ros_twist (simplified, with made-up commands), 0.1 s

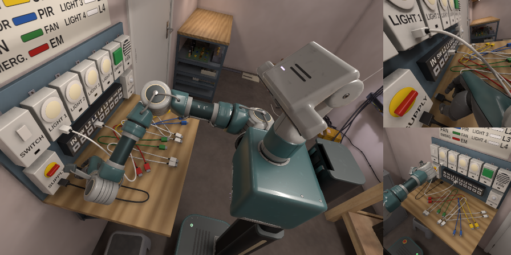R 638 20 87, 75 4 -66, 5 -100 -1, 14, tips 15 27 124, 15 68 125, 6 43 74, -10 41 65, -22 40 59. Base. Camera 253 312 738, 3 -71 -71, -97 -19 15

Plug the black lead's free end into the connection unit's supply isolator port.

twist: {linear: {x: 0.046, y: -0.070, z: -0.096}, angular: {x: -0.02, y: -0.06, z: 0.04}}
gripper: {position: 0.014}
thumb: {thumb_x: 0.000, thumb_y: 0.000, thumb_z: 0.000}
index: {index_x: 0.000, index_y: 0.000, index_z: 0.000}
middle: {middle_x: 0.000, middle_y: 0.000, middle_z: 0.000}
ring: {ring_x: 0.000, ring_y: 0.000, ring_z: 0.000}
little: {little_x: 0.005, little_y: -0.005, little_z: 0.011}
cmd_vel: {linear: {x: 0.000, y: 0.000}, angular: {z: 0.00}}
